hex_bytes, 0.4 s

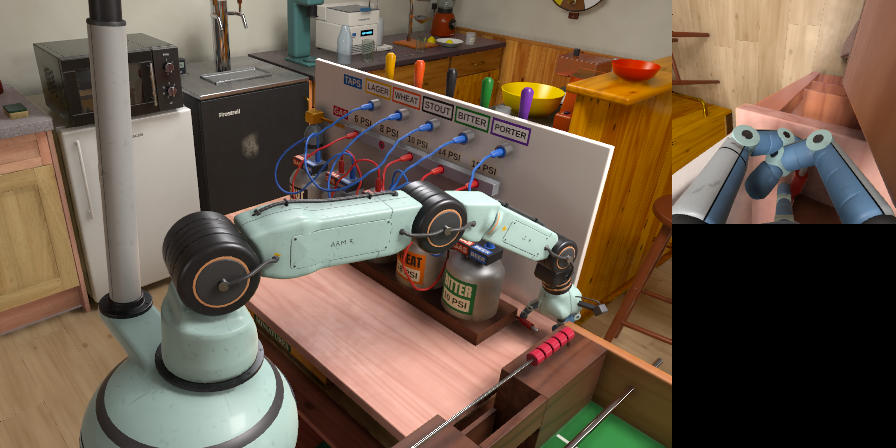R 543 822 1031, 35 93 12, -90 36 -24, 78, tips 0 20 117, -19 -9 90, -87 50 136. Base. Camera 844, 1 47 88, 100 -3 0

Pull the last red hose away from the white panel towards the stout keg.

7F47C47AB8028087FF95880057F9D89F6927A8B95473B888800800800
